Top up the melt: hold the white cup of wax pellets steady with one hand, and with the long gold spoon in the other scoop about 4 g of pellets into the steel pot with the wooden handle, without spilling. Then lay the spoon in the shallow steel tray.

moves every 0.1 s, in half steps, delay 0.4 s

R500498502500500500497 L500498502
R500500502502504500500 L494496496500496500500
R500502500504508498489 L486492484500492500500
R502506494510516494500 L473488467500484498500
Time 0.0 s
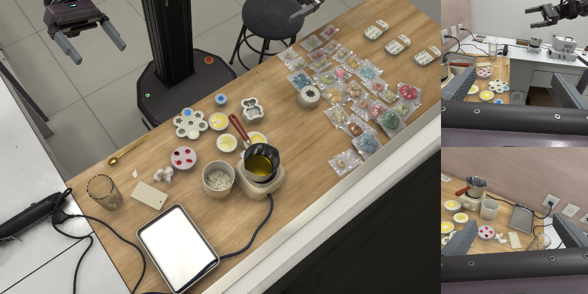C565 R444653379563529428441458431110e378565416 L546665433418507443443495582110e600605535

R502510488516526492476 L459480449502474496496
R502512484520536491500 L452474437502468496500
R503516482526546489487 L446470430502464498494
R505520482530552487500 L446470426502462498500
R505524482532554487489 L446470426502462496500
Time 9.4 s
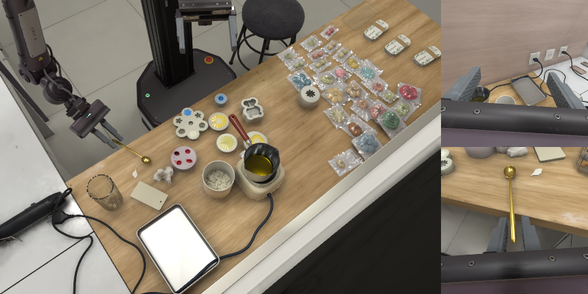C565 R436734362569557456446500416019e403623409 L502641373509517402400500491097e558638486

hold
R502498502500500500481
hold
hold
hold
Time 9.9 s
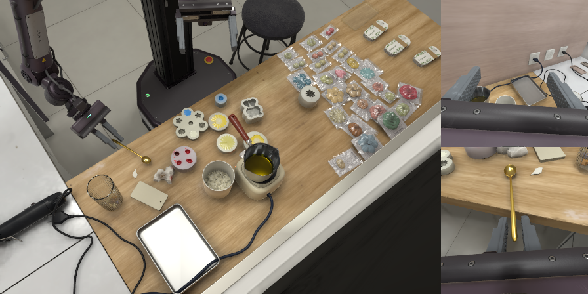C565 R436735363570555454445500416019e404626411 L502641373509517402400500491097e558638486

R500496504
hold
hold
hold
R500484502
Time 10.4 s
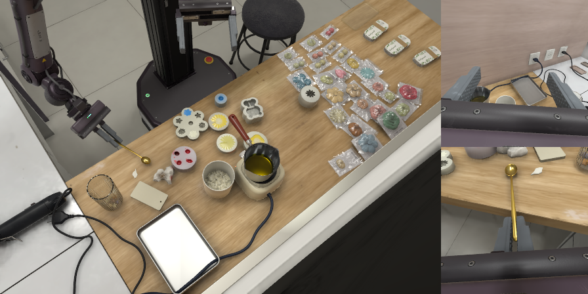C565 R436735363570555454445500416006e404626411 L502641373509517402400500491097e558638486

R502468500
R502446500502498504500
R502426500504498508500
R506410494506494510500
R516404488508486512500
R531410475508476512500
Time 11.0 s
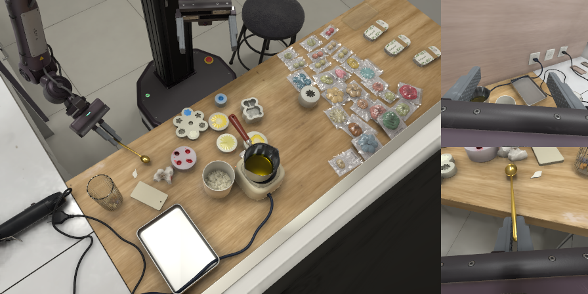C565 R436731363569556454445500417006e400617406 L502641373509517402400500491097e558639486

R545420461506468512500
R555430452504464512500
R557436448504462512500
R555436450504464514500
R553430453502466514500
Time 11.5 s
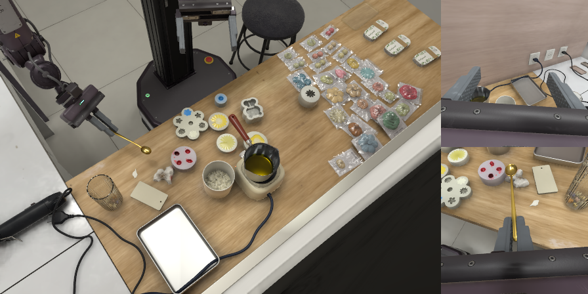C565 R440710359567565464453499412006e389591401 L502641373509517402400500491097e558638486

R551424459498470512500
R547420463496472512500
R545418465496474512500
R545416467496474512500
R545416471494476512500
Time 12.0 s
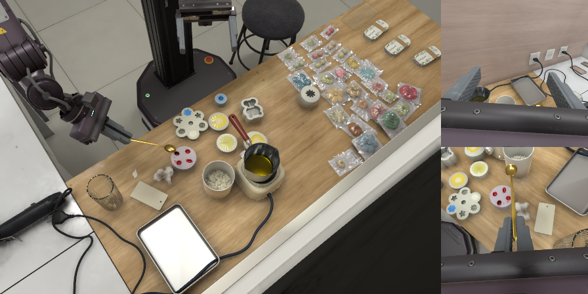C565 R455691345567573489486498401006e387582401 L502641373509517402400500491097e558639486

R543414473494476510500
R543410475494478510500
R541408475492478510500
R541410477492478510500
R543410477492480510500e559470460
